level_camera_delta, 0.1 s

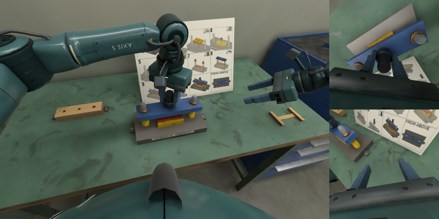R 297 343 395, -66 65 37, 49 0 87, 70. L 15 334 349, 0 100 0, -86 0 50, 37. Base. Head 0 47. Camera 1306, 0 73 68, 100 0 0

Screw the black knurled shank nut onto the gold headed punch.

R500500500 L500501501500544501515 B500500500 E500500
